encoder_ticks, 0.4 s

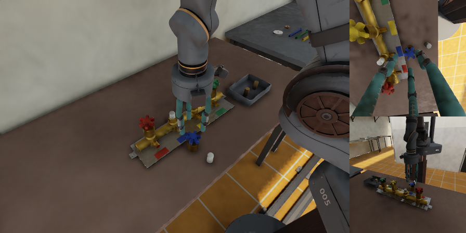R joints 40 1 27 139 -5 15 -118, 370 -269 120, 0 -1 -100, -96 28 -1, 58. Torso joints 816. Base. Camera 364 92 552, 10 -67 -74, -99 -9 -6
2507,2055,2357,3632,1994,2221,711,58,816,0,0,2048

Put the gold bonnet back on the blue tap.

2506,2056,2381,3655,2010,2175,719,58,816,0,0,2048
